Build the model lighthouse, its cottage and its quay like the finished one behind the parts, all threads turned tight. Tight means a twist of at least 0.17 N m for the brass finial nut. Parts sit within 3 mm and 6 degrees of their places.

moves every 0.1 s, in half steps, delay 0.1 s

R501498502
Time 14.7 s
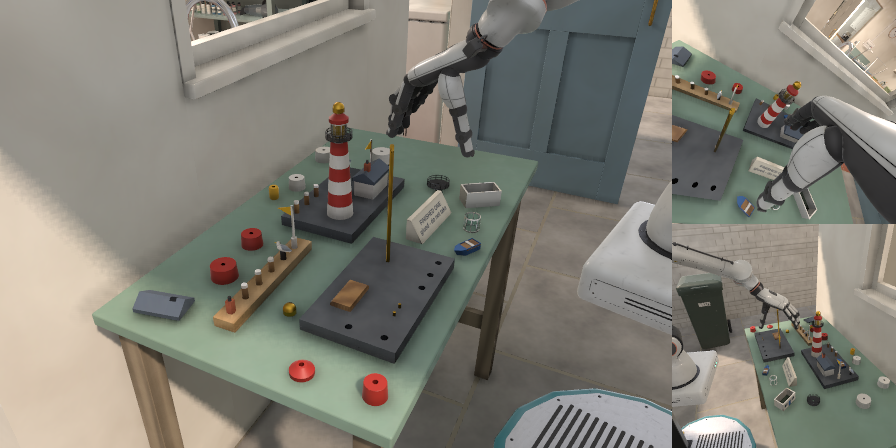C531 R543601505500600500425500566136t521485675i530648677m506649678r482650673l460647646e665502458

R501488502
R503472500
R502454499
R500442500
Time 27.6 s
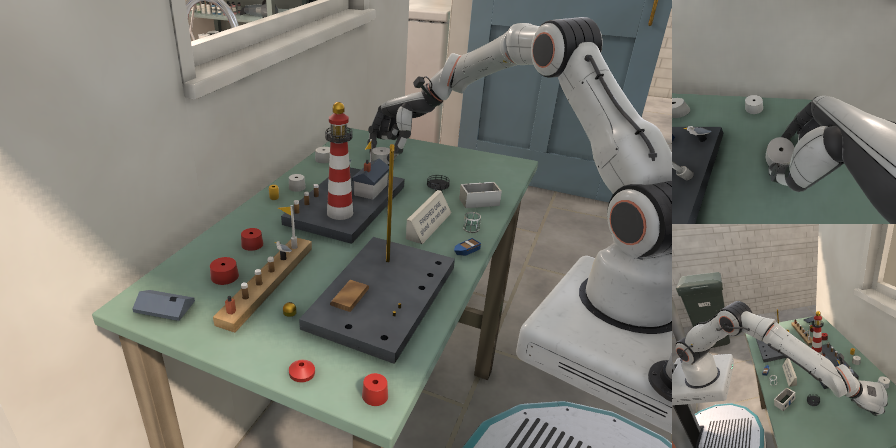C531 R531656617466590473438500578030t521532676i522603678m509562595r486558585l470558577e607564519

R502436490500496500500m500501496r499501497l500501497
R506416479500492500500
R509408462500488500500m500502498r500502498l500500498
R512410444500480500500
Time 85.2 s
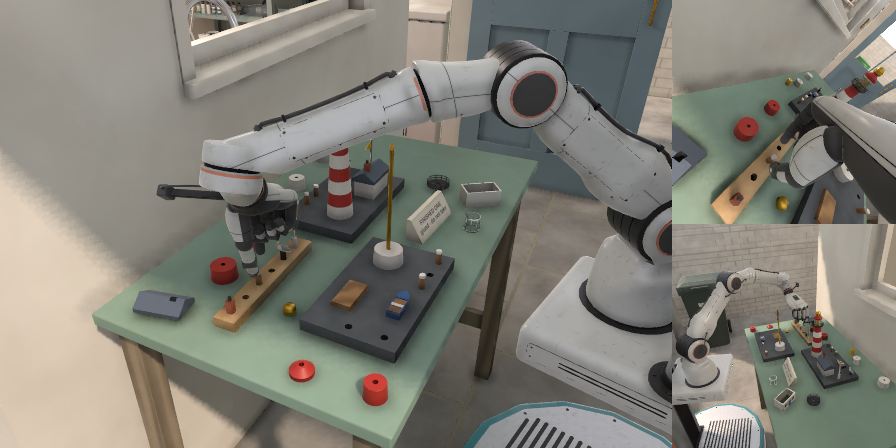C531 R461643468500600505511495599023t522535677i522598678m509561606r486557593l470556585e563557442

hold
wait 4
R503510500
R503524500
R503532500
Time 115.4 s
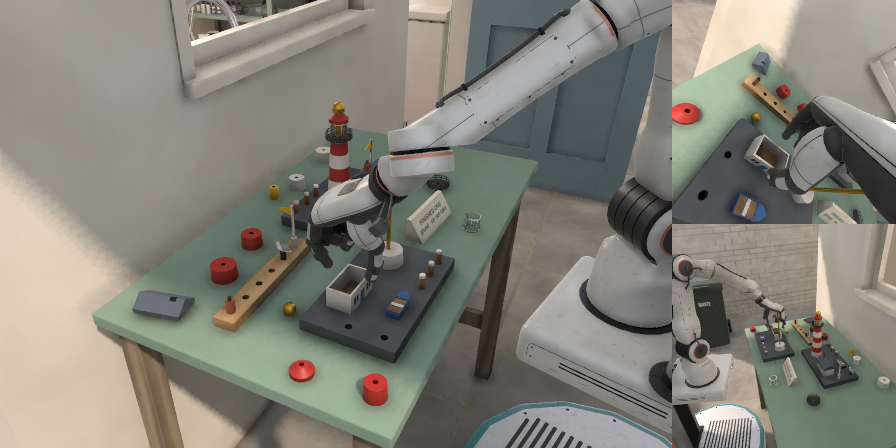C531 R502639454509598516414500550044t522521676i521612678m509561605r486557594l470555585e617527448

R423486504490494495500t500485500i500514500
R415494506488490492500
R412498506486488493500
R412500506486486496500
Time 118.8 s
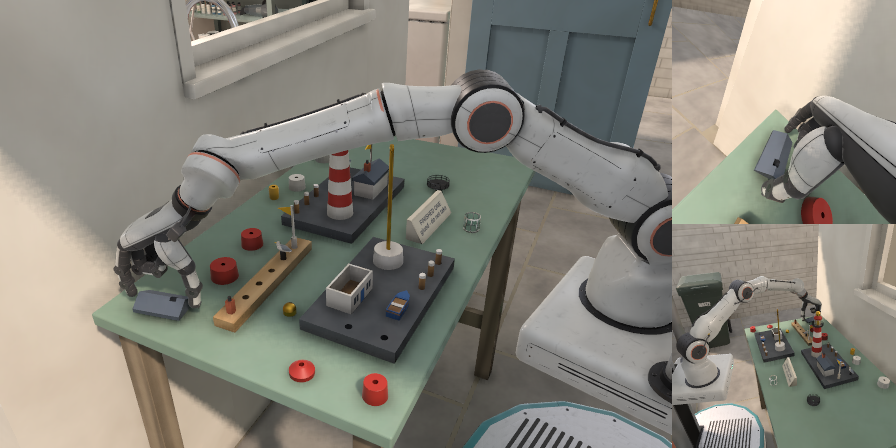C531 R418654456500600500404500528073t521502676i521631678m509561605r486557594l470555585e553569450

hold
R503498500
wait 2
Rt500507500i500494500
Rt500513500i500488500
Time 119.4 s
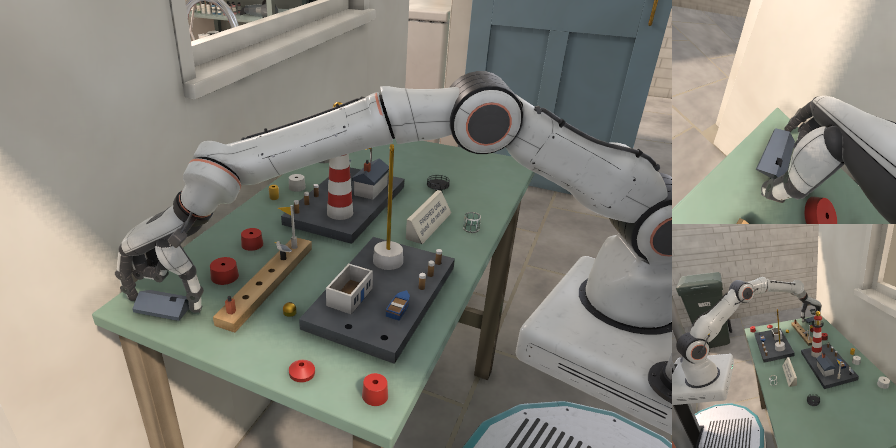C531 R418656456500600500404500528073t521502676i521631678m509561605r486557594l470555585e553570450

Rt500504500i500497500r500500499l500500499
Rt500508500i500493500m500500497r500500497l500501497
Rt500511500i500490500m500499495r500500496l501500496
Rt501514500i501487500r500500496l501501496
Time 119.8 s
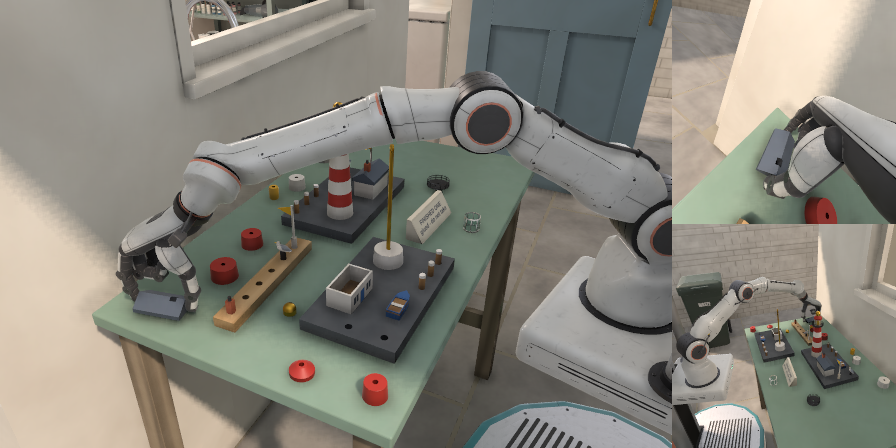C531 R418656456500600500404500528060t522511676i521623678m509561604r486557592l470556583e553570450

Rt500514500i501486500m500500495r500500496l501501496
Rm501500495r500500496l501501496
Rr500501496l501501497
Rm500500496r500501496l500501497
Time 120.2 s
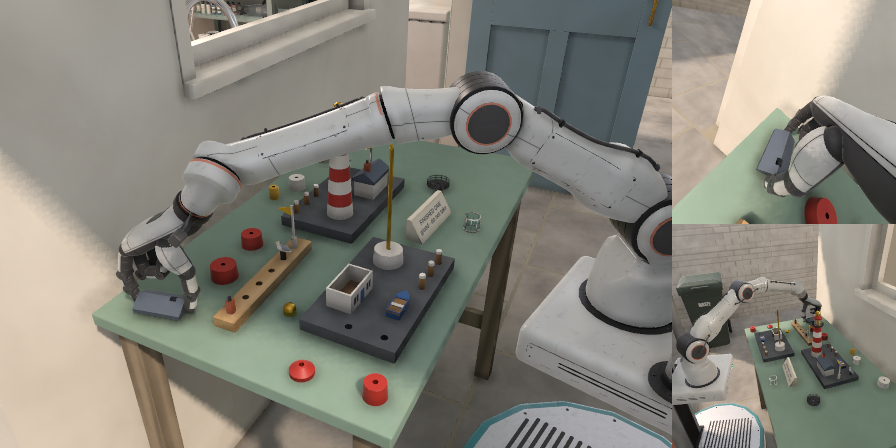C531 R418656456500600500404500528058t521512677i521622678m509561597r486557587l470557578e553570450

Rm500500496r499501496l500501497
R503486500
R503464500t501514500m500501496r499501497l500501497
R514440501498494501500
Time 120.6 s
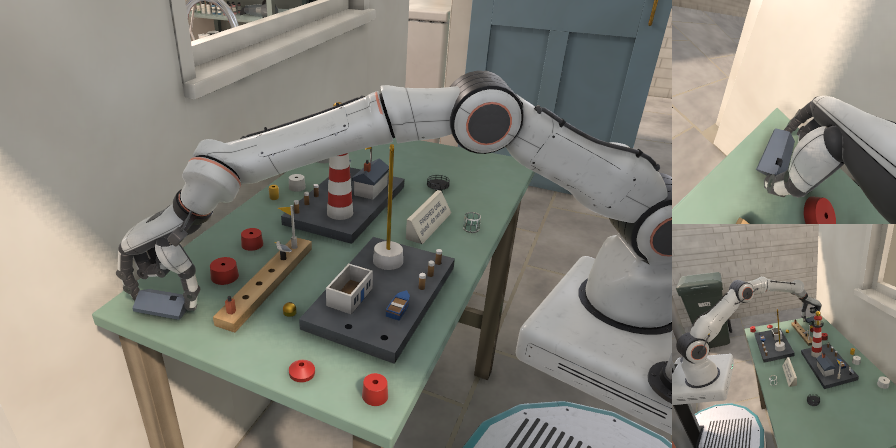C531 R418655456500600500404500528058t521512677i521622678m509561593r486558583l470558575e553570450

R535426501498484501500
R554430501500476500500m500502498r500502498l500501499
R559444501500470500500
R561458500499466498500
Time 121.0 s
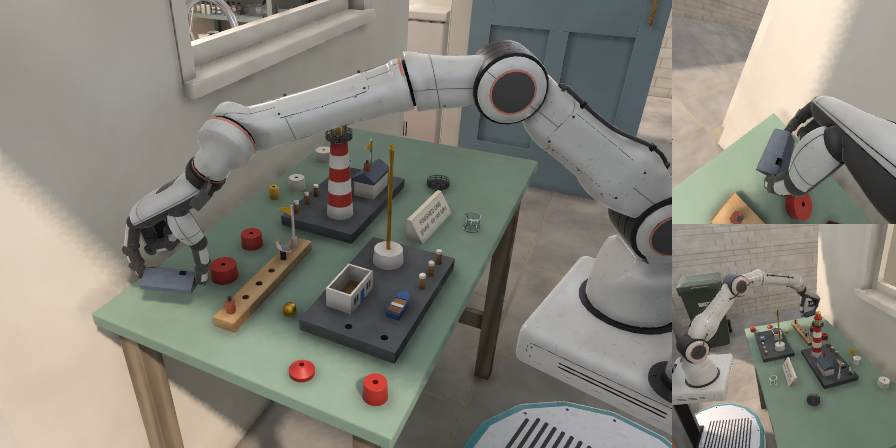C531 R426641456499600500401499516059t521512677i521622678m509563589r486559580l469559572e561559452

R564466500499466498500r500502499
R564472500499468498500
R564476500499470498500
R565480501499468498500
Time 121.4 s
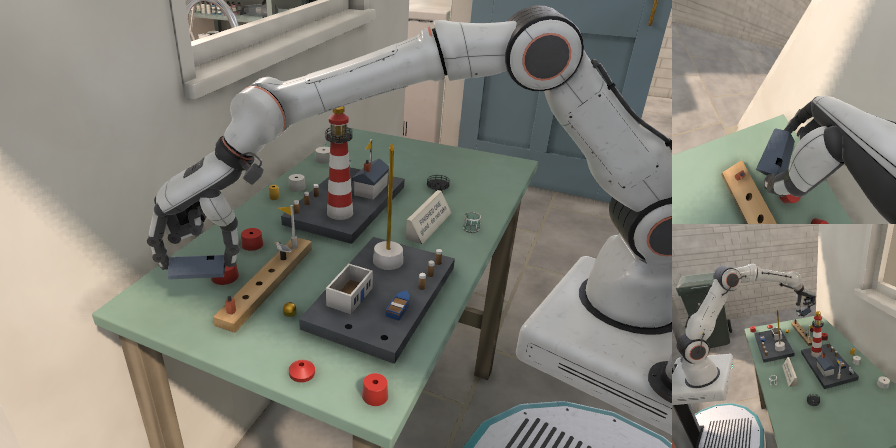C531 R439634455498600500400498491060t521512677i521622678m509564589r486561579l469560572e572548454

R567484500499468496500
R569488500499468496500
R571490499497468497500
R574492499499466498500
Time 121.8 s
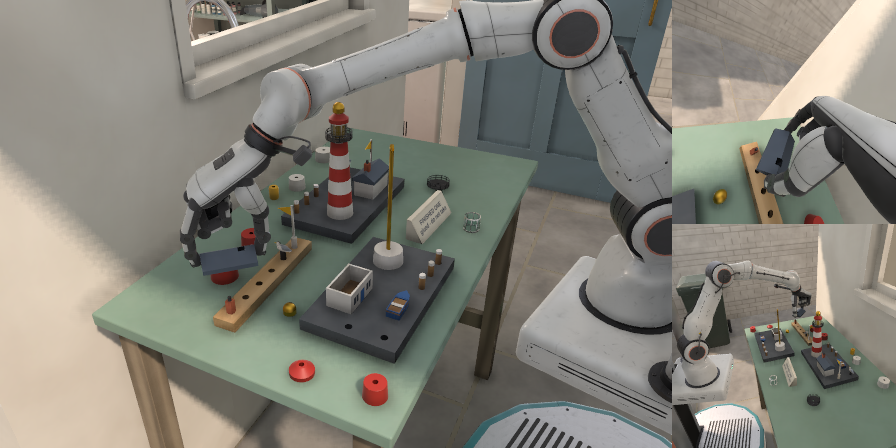C531 R453631455499600500405499468060t521512677i521622678m509564589r486561579l469560572e581541456

R577492499499464498500
R579496499499462496500
R581496501499462496500
R582498500497462497500
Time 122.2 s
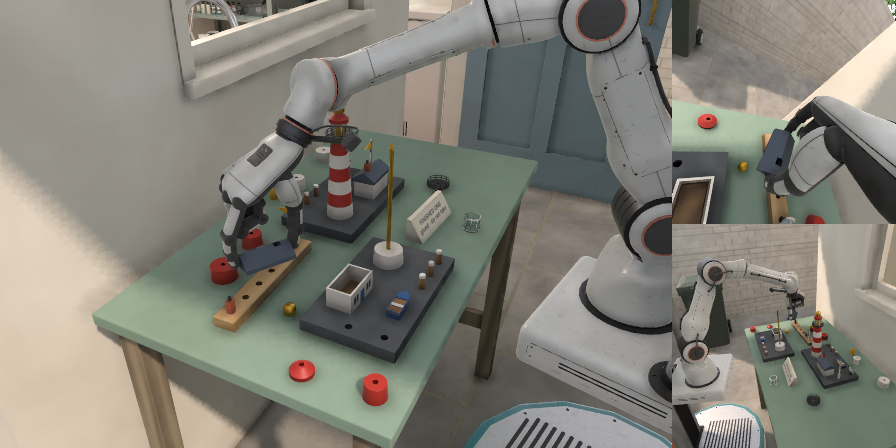C531 R469630455499600500417499444060t521512677i521622678m509564589r486561579l469560572e590536458

R581500498497462497500
R582502500499462496500
R582504500499462496500
R585510500499466496500
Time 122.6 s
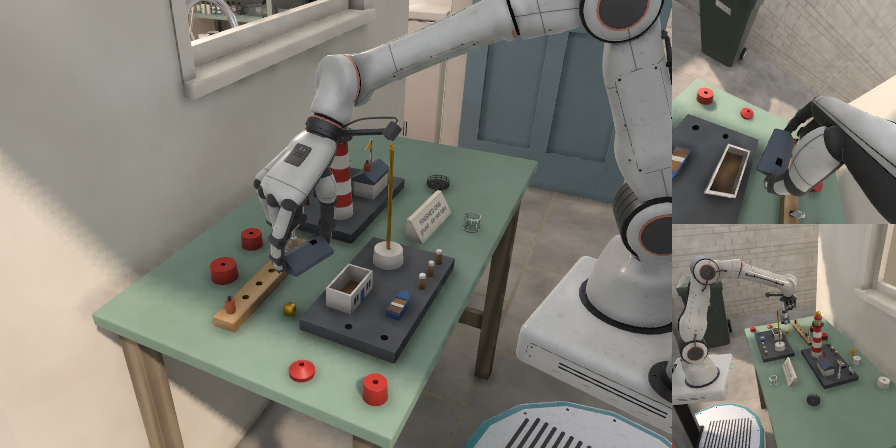C531 R486630455498600500436499423060t521512677i521622678m509564589r486561579l469560572e597533458

R588518500499472496500
R575524498499482496500
R548532500499492496500
R525530502
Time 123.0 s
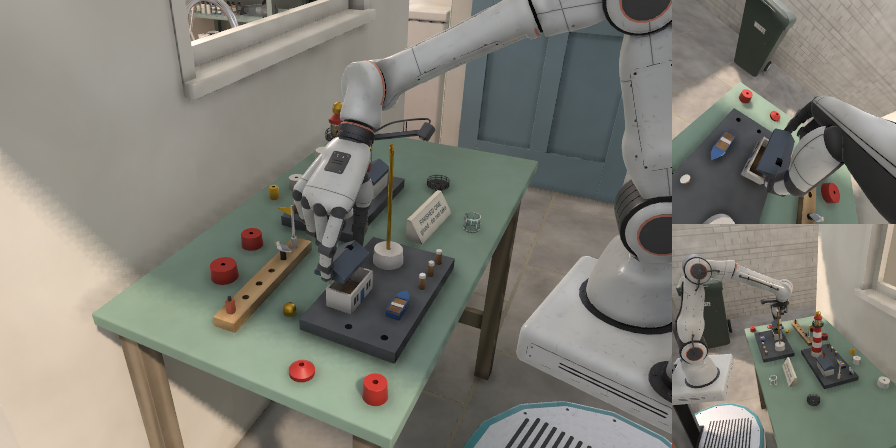C531 R502635454499600499451499413060t521512677i521622678m509564589r486561579l469560572e604530458

hold
R504502499
hold
hold
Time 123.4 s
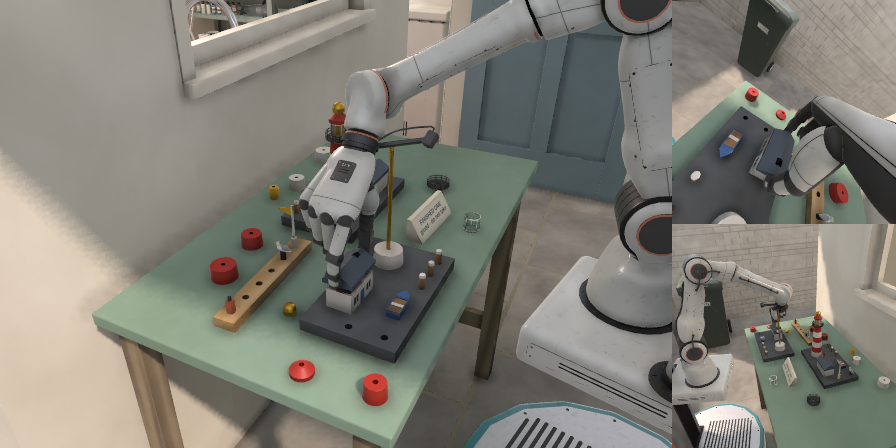C531 R504638455500600499451499413060t521512677i521622678m509564589r486561579l469560572e604530458

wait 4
R503500500t502514499
R504504502503500500500
R503508503
R501508502501498502500
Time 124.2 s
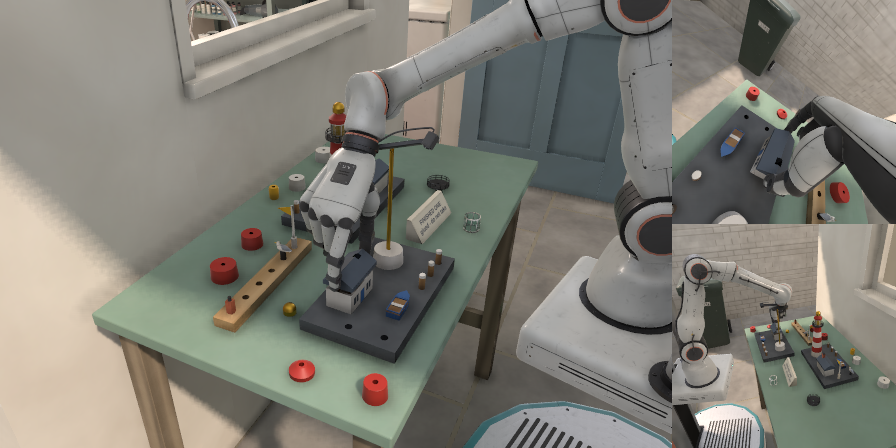C531 R504639455500600500451501413059t522512677i521622678m509564589r486561579l469560572e604530458

R503510500
R503510500
R503510500
hold
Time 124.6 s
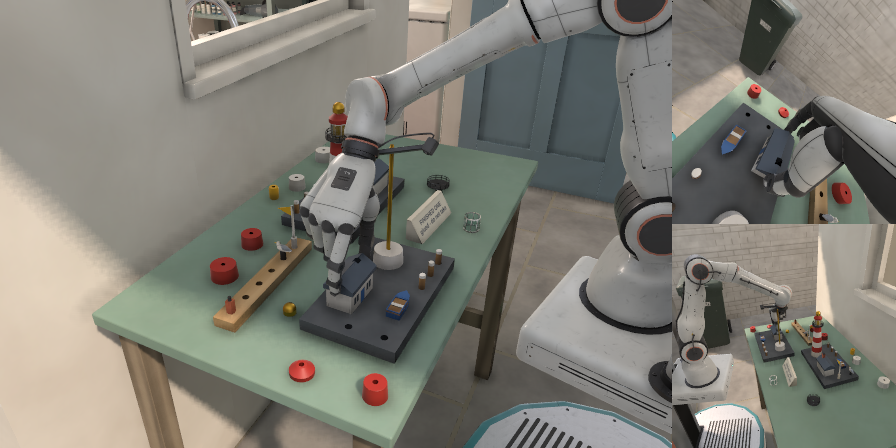C531 R504641455500600501452501412059t522512677i521622678m509564589r486561579l469560572e603531458

hold
R503498500
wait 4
Rt500513500
Rt500507500i501492500
R501498502t500501500i500499500
Rt500499500i500501500
Rt500499500i500502500
Rt500498500i500502500
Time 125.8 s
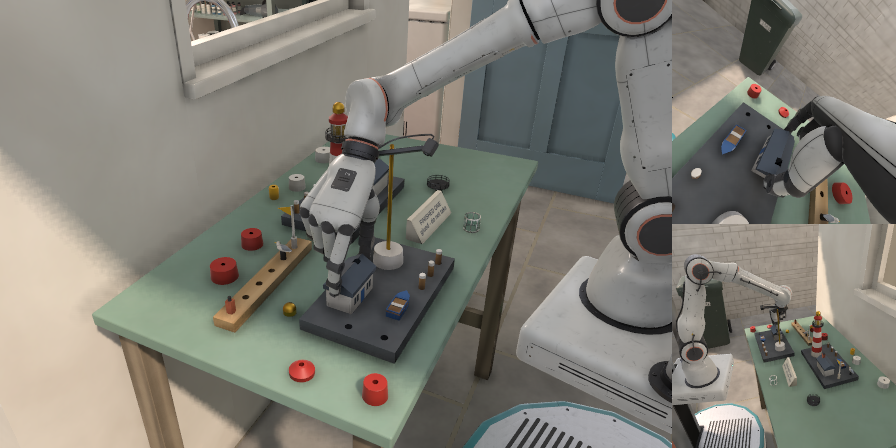C531 R504642455500600500452500412062t522510677i521624678m509564589r486561579l469560572e603531458

Rt500498500i500502500
R503490500t500492500i500507500m500499505r500499502l500499502
R503478500t499493500i500505500m500498510r500497509l501497507
R503468500t499495500m500498512r500498506l501498505
R501466502m500499510r500496506l501498508
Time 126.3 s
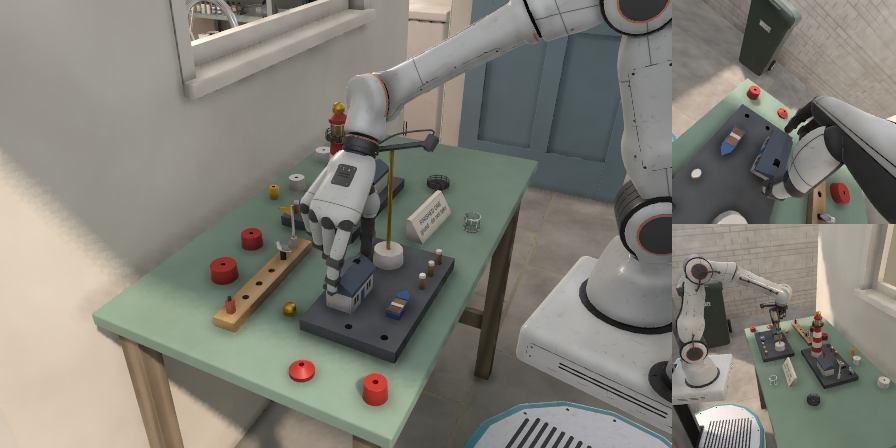C531 R504639455500600501452500412072t522503677i521630678m509562596r486559585l469557577e604531458

R501470502m500500506r500497505l501499506
Rm500500504
R503496500r500500503
Rr500501502l500500501
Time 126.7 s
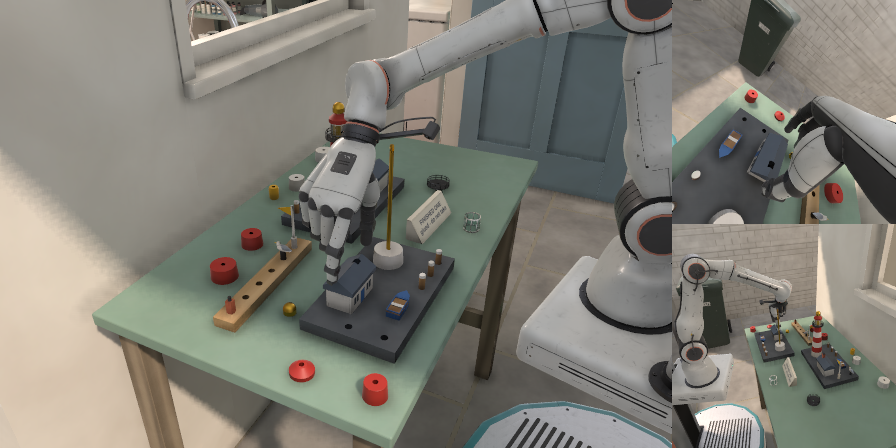C531 R504634455500600501452500412072t521502677i521630678m509561605r486556591l470556583e606530457

Rr500501502
R497490500500502500500t500505500i500495500r500501502
R485474498501504502500t500510500i500489500
R465464494501508504500t500512500i500488500
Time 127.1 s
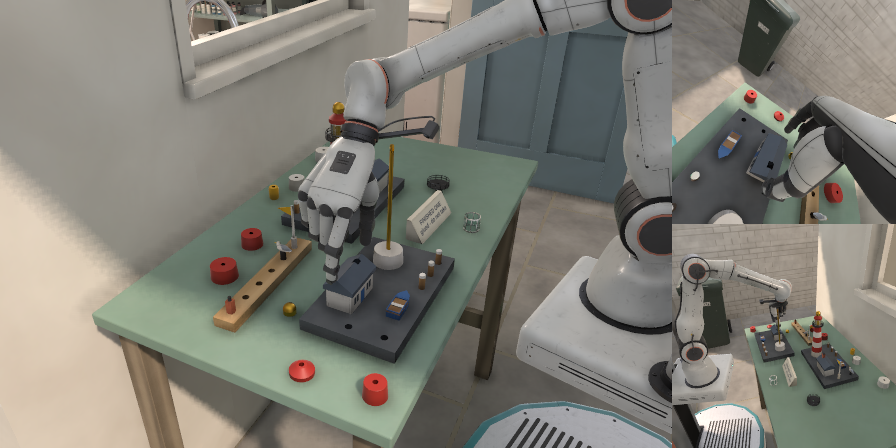C531 R503633455500600501451501413068t521505677i521627678m509561605r486557593l469556584e606530457

R440472489501514507500t500511500i500488500
R420484491502518509500t500510500i500488500
R408492496504520510500t500510500i500488500
R407496512505522512500t500510500i500488500
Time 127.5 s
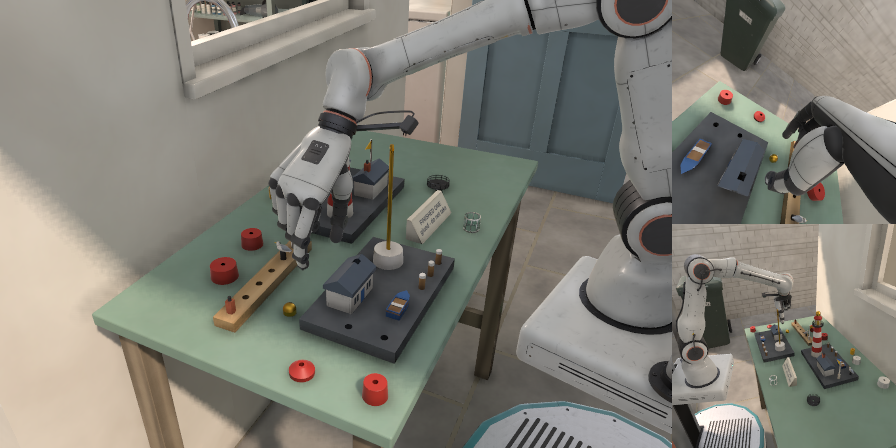C531 R488628453496600503442500419046t522519677i521611678m509561605r486557593l469556584e602531457

R414500536505522512500t500509500i500489500
R430504559503522513500t500510500i500495500
R451510580505524514500t500499500
R477520592506524513500t500504499i500494499m500501498r500500499l501500499
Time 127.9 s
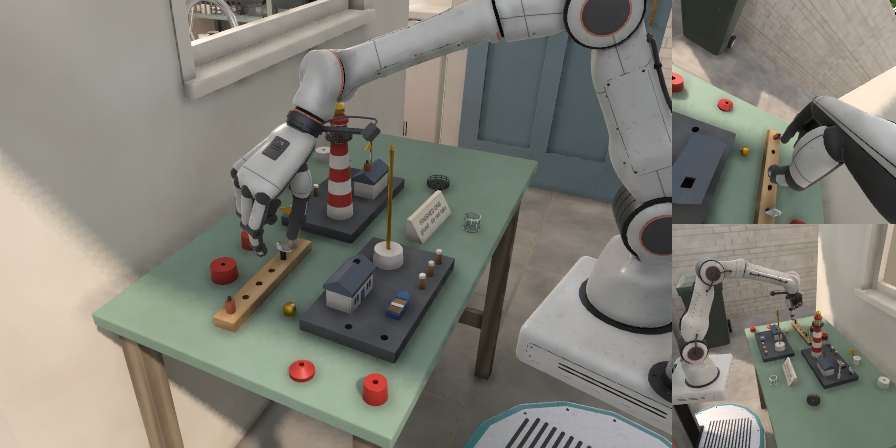C531 R470629462491599507429498429029t522531677i522600678m509561605r486557593l469556584e592535459

R500526596508524512500t500503500i500498500m500501500r500500501l501499501
R514536589506520510500t500503500r499500500
R516544576507514508500t500506499i500496499m500500499r499501498l500500499
R513550558505510506500t500502500i500501500m499500501r500501500l500501500
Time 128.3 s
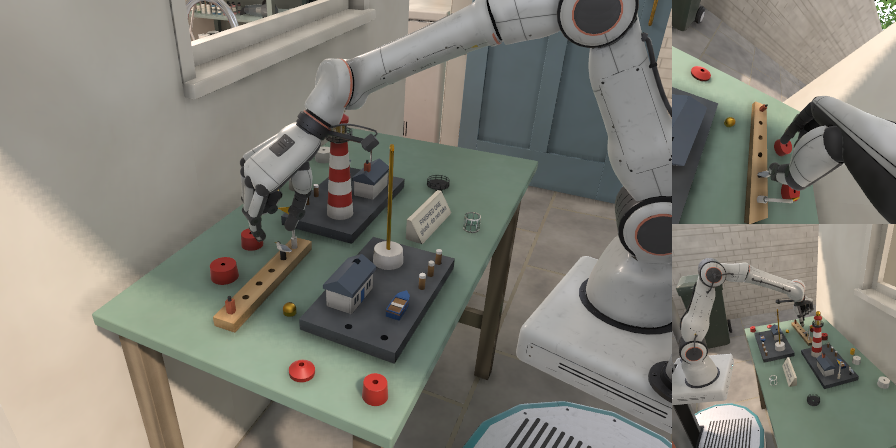C531 R469636481485598512419495441026t522533677i522598678m509562605r486557593l470555585e593536463

R511546533t500503500i500497500m499500500
R508534515t500499501i500503501m500500502r500500502l500500501
R504516505m500500501
hold
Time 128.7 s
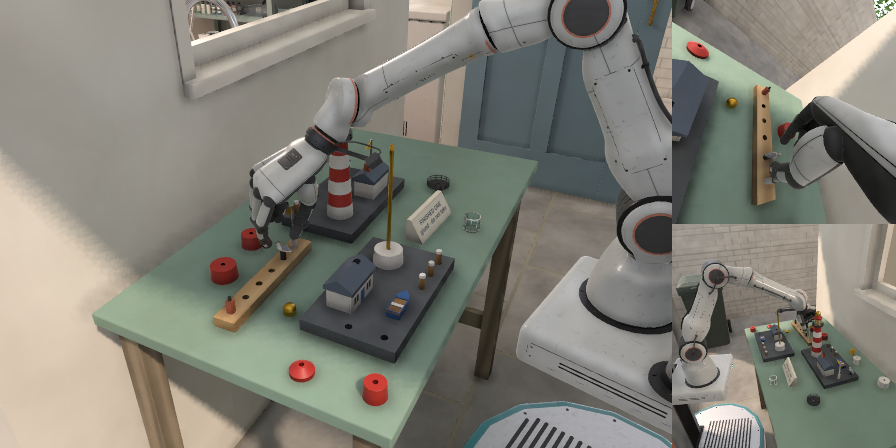C531 R470644488484598514417495444023t522535677i522597678m509562605r486557594l470556585e591537466

hold
hold
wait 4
R504508499
R506520498
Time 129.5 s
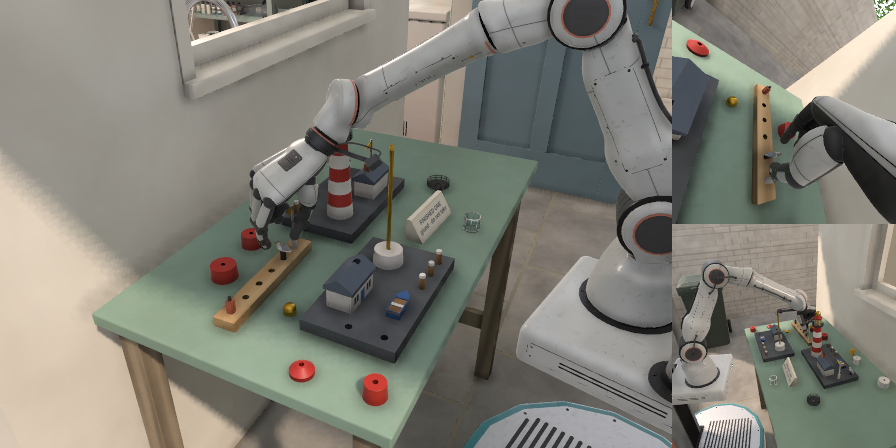C531 R470645488484598515417495444025t522534677i522598678m509562606r486557594l469556585e591537466

R506530498
R504530499
R503522500
R503510500500500500500
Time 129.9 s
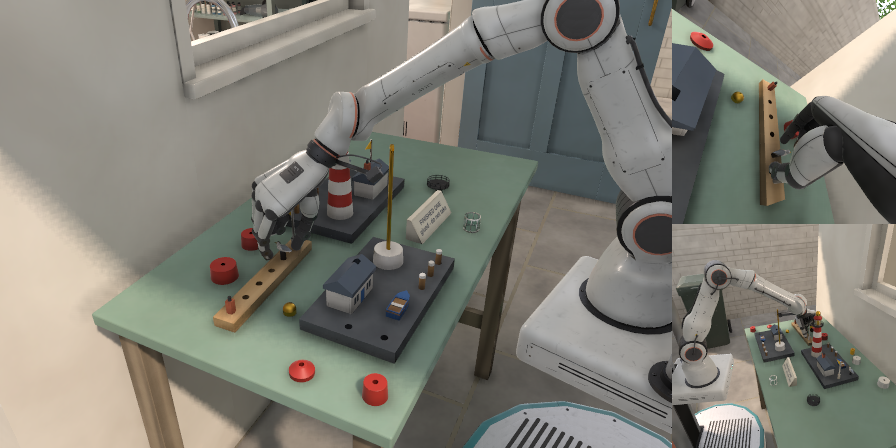C531 R471651487484598514417495444025t522534677i522598678m509562606r486557594l469556585e589538467

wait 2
R503498500
hold
Rt500504500i500496500
Rt500506500i500494500
Rt500506500i499494500
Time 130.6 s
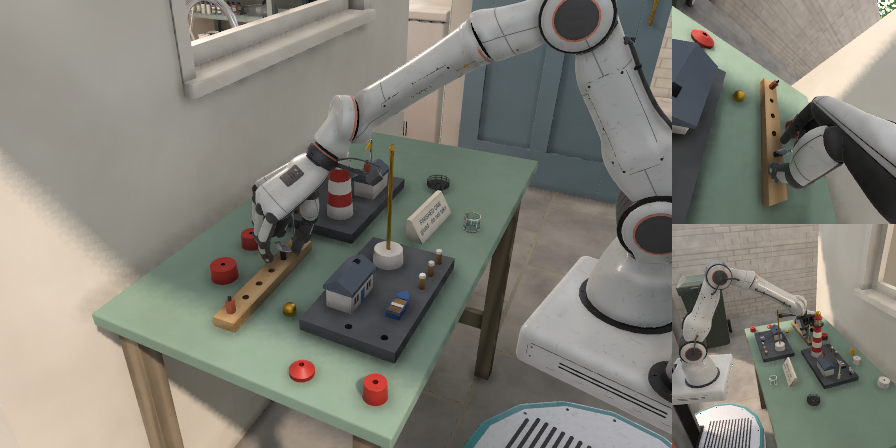C531 R471652487484598515417495444024t522535677i522598678m509562606r486557594l469556585e588538467

Rt500505500i500494500
Rt500505500i500494500
Rt500505500i501493500
Rt500505500i500493500
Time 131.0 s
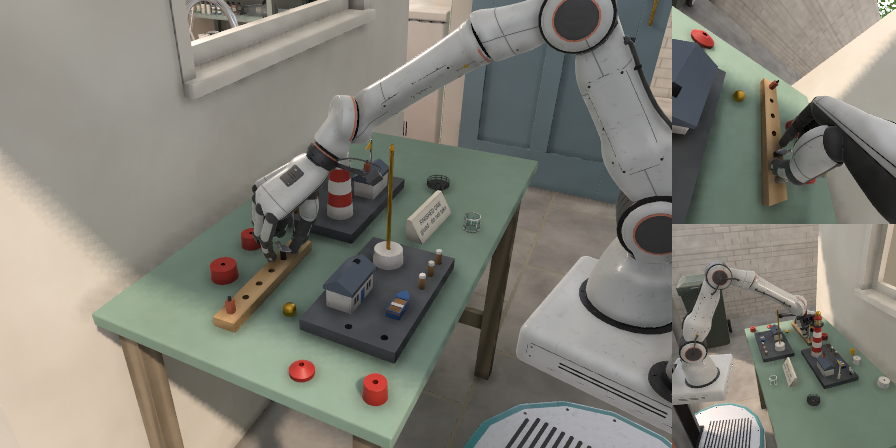C531 R471652487484598515417495444013t522542677i522590679m509562606r486557594l469556585e588538467

Rt499505500i500493500
Rt500505500i501493500
Rt500505500i501493500
Rt500506500i501493500
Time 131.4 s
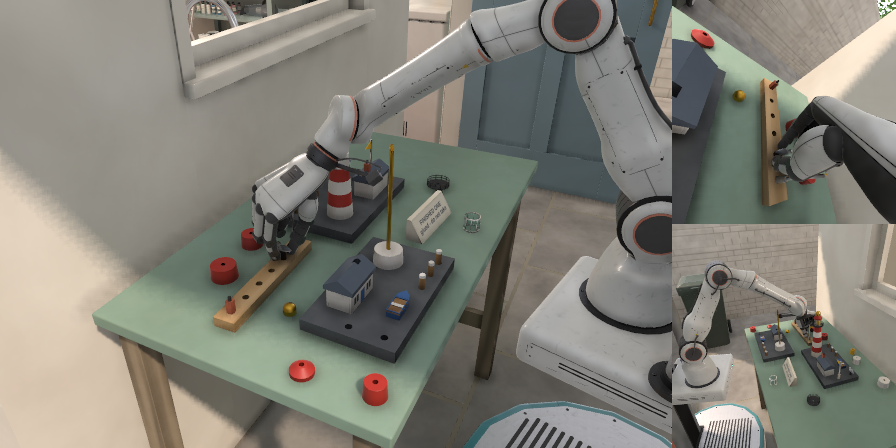C531 R471652487484598514417495444002t521548677i523581679m509562606r486557594l469556585e588538467

Rt500503499i500496499
Rt501506498i501493497m500500498r500500498l501500498
Rt501510496i501490495m500499495r500500496l501501496
Rt501511497i502489496r500500496
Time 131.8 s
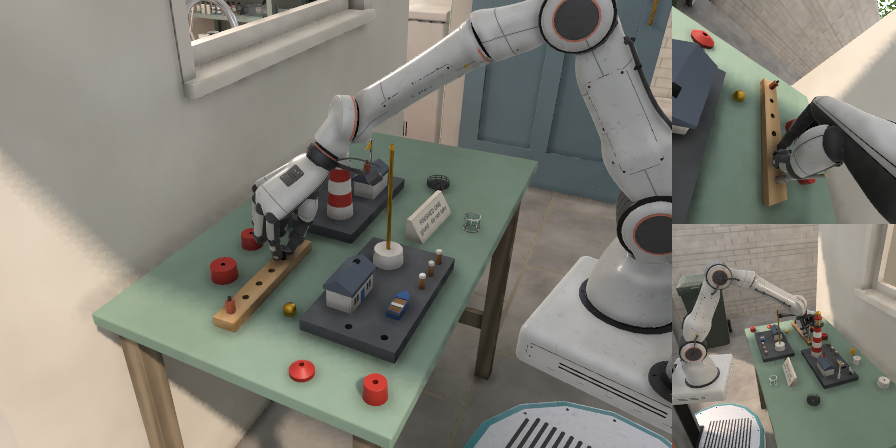C531 R471652487484598514417495444000t521550677i523579679m509562605r486557594l470556584e588538467

Rt501510497m500500495r500500496l501501496
Rm500500495r500500496l501501497
Rr500500496l501501497
Rm500500496r500501496l500501497
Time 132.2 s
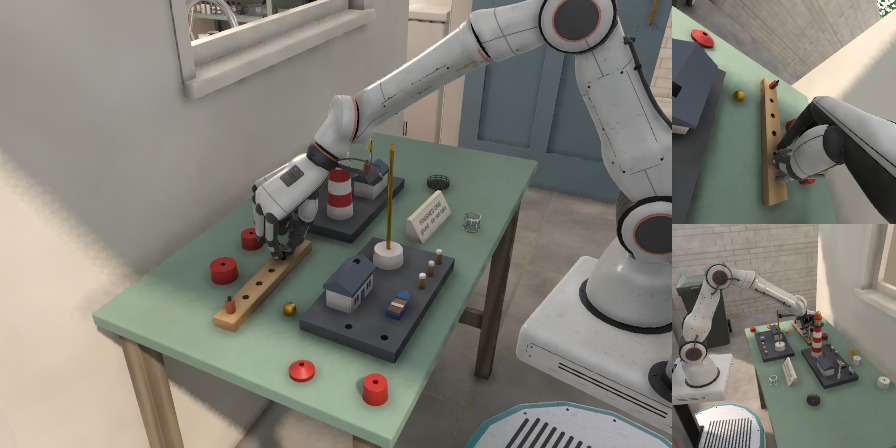C531 R471652487484598514417495444000t521551677i523579679m509562599r486557588l470557579e588538467

R503494500m500500496r500501496l500500497
R503476500m500500496r500501496l500501497
R503452500m500500496r500501496l500501497
R509428492496504498500
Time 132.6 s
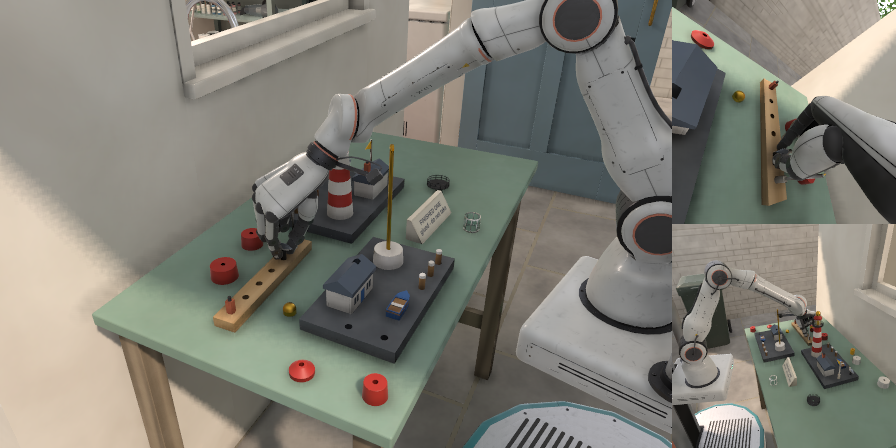C531 R471651488484598515417495444000t521551677i523579679m509562594r486558583l470558575e589538467

R515418481493512495500m500501497r499502498l500501498
R519426476489518491500
R520440474487522485500m500502498r499502499
R520452474487524482500
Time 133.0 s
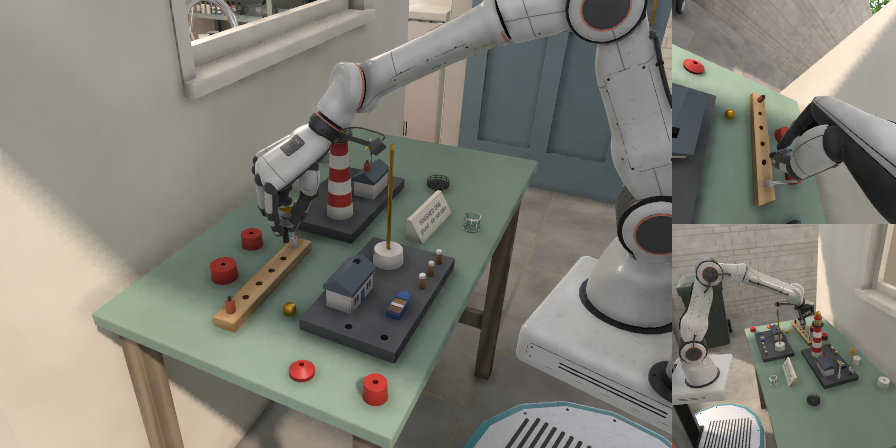C531 R474635484488599511413495451000t521551677i523579679m509563590r486560580l469560573e596534463

R520454472487526482500
R523458469488528481500
R523460466490530480500
R523462466491530481500
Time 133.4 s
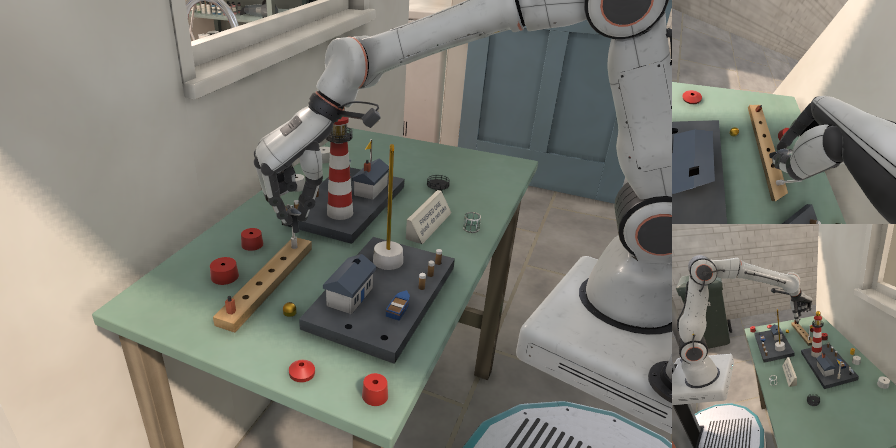C531 R479626477503600502405503469000t521551677i523578679m509564589r485561580l469560572e601532460

R526466466493530483500
R529470464495532483500
R529476461498532483500
R529482461500532484500
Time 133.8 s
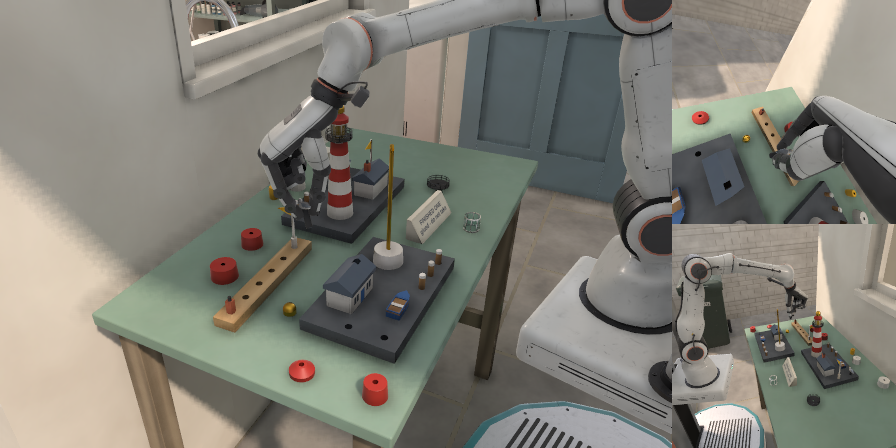C531 R485618469516599494401515492000t521551677i523579679m509564589r485561580l469560572e605530456

R531486459500534484500
R534488460501534486500
R535494458504532486500
R534498457505534488500
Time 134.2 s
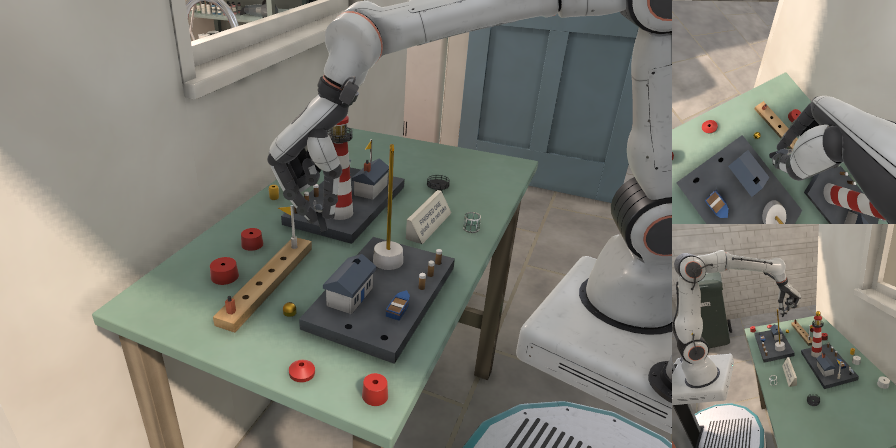C531 R491615461524596488405526517000t521551677i523579679m509564589r485561580l469560572e610529453

R534504457506534489500
R534508457508534491500
R535512455509534492500
R534518457512532495500
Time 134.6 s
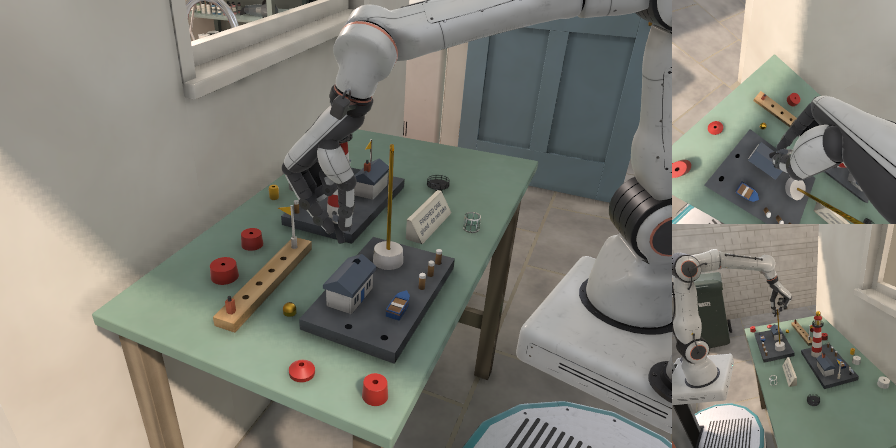C531 R499616451527595486415531542000t521551677i523579679m509564589r485561580l469560572e614528450

R532520458516532497500
R535526458517532498500
R534532460517530501500
R532536461520528504500t502510497r500501499
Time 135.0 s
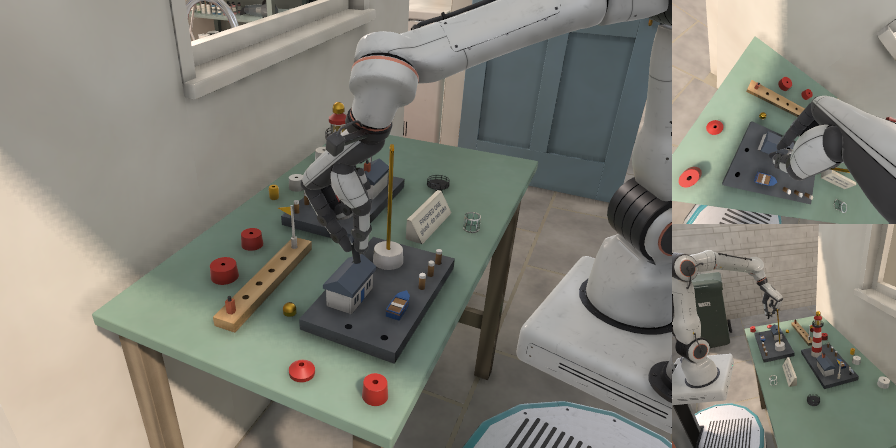C531 R505621442525596489429526565000t521551677i523579679m509564589r485561580l469560572e616527448

R531538462522528507500
R529540464523524511500
R531544462523520514500
R532558461522512510500
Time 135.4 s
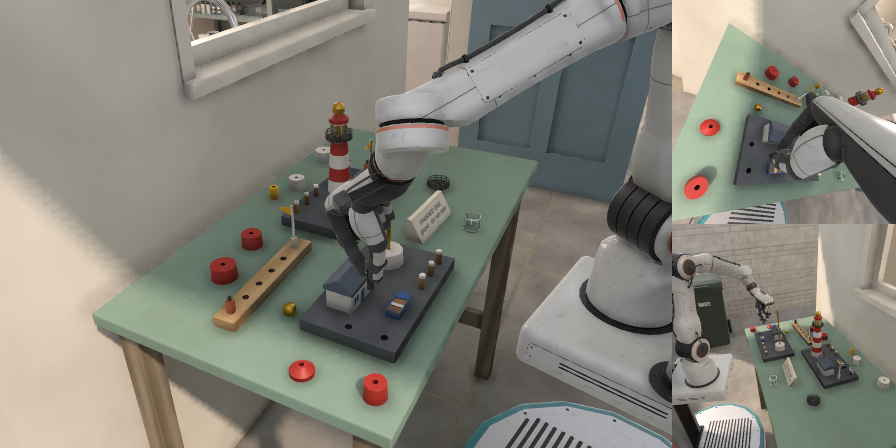C531 R511629435518598500443510582000t521551676i523579679m509564589r486561579l469560572e615528444

R529566464521506503500
R519562476514502498500
R509548486506500495500
R503524497
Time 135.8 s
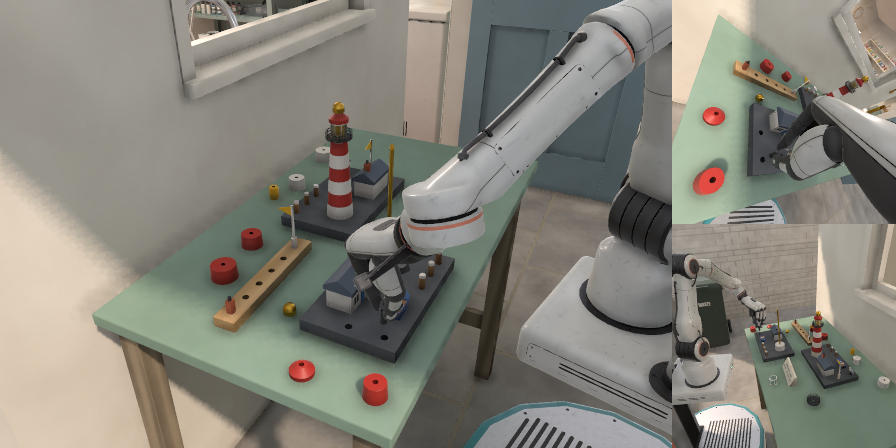C531 R516642428513598515448494585000t521551676i523579679m509564589r486561579l469560572e608530437

R501506502
hold
hold
hold
